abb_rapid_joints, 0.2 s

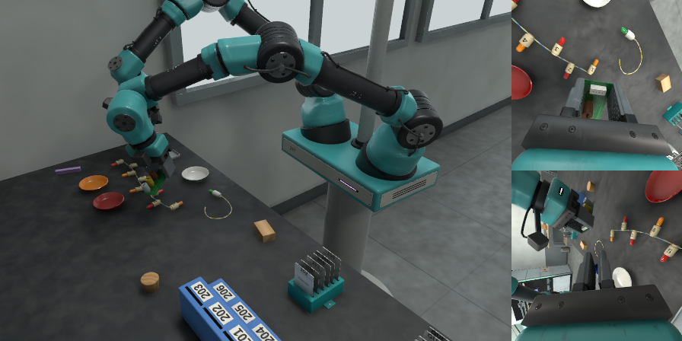R joints 8 40 87 53 60 -58, 661 -201 173, 19 88 -44, 39 -48 -78, 9. L joints -25 64 59 -7 84 -111, 688 -38 131, -35 -2 -94, -58 79 20, 39. Camera 995 898 693, -47 -72 -51, -84 54 0
T_ROB_R: MoveAbsJ [8.2,39.8,87.2,53.2,59.7,-58.5], vmax, fine, tool0;
T_ROB_R: g_MoveTo 8.5;
T_ROB_L: MoveAbsJ [-24.8,64.0,59.0,-7.3,83.8,-110.6], vmax, fine, tool0;
T_ROB_L: g_MoveTo 38.8;

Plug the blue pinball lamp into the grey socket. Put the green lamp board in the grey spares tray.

T_ROB_R: MoveAbsJ [9.8,39.9,89.9,68.5,58.9,-81.1], vmax, fine, tool0;
T_ROB_R: g_MoveTo 5.8;
T_ROB_L: MoveAbsJ [-26.2,63.2,60.3,-4.9,85.9,-125.2], vmax, fine, tool0;
T_ROB_L: g_MoveTo 28.8;
